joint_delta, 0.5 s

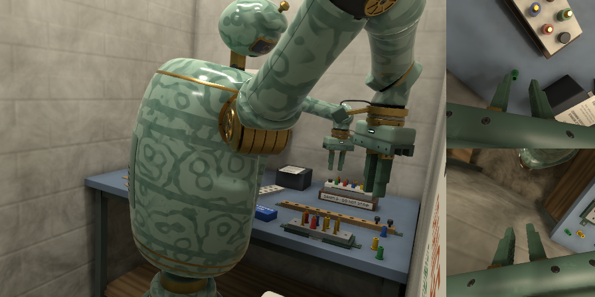R joints 11 128 14 142 148 -81 72, 313 -288 1030, -1 0 -100, -1 100 0, 19. L joints 113 41 -119 57 137 -93 125, 623 397 905, -1 1 -100, -100 8 1, 28. Torso joints 253. Base. Camera -96 -852 1203, 20 96 -18, 98 -19 7

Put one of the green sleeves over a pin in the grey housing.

L414469522380483542426500 B500500500
